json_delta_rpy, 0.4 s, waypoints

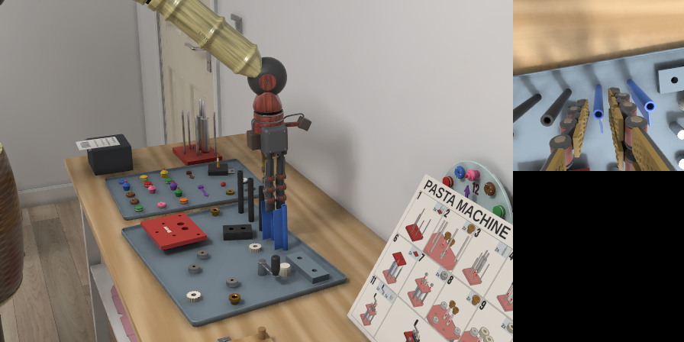R 645 -412 106, 4 0 -100, -26 -97 -1, 24. Base. Camera -209 -1566 745, 54 76 -37, 81 -58 -1

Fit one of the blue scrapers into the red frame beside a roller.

{"arm": {"position": {"x": 0.0, "y": -0.1, "z": -0.5}, "grip": 0.05}, "base": {"forward": 0.1, "left": 0.0, "turn_left": 0.0}}
